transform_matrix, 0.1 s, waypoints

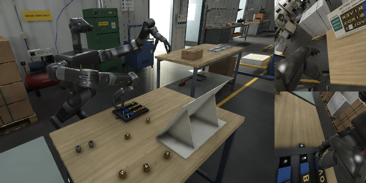R 394 -63 44, 0 -1 -100, -85 -53 0, 17, tips 14 30 124, 24 62 125, 6 63 126, -10 40 62, -21 39 56. L 540 340 356, 0 0 -100, -100 1 0, 96, tips 15 12 123, 21 -106 124, 4 -106 125, -13 -107 122, -28 -104 102. Base. Camera 980 -853 612, -44 79 -42, 88 47 -4
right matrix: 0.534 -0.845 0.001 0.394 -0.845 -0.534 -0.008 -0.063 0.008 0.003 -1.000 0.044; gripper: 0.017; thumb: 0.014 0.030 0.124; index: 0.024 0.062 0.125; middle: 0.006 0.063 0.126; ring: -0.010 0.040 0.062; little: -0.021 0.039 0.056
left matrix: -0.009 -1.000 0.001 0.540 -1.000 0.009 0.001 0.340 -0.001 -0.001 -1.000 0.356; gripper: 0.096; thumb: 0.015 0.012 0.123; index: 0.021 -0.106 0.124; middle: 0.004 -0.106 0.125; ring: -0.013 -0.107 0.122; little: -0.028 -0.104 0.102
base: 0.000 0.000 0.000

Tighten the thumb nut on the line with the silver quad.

right matrix: 0.083 -0.997 0.005 0.393 -0.996 -0.083 -0.006 -0.064 0.007 -0.004 -1.000 0.044; gripper: 0.003; thumb: 0.017 0.046 0.119; index: 0.022 0.054 0.123; middle: 0.006 0.054 0.122; ring: -0.010 0.040 0.059; little: -0.020 0.039 0.055
left matrix: 0.001 -1.000 -0.002 0.540 -1.000 -0.001 0.000 0.339 0.000 0.002 -1.000 0.356
base: 0.001 0.000 0.000
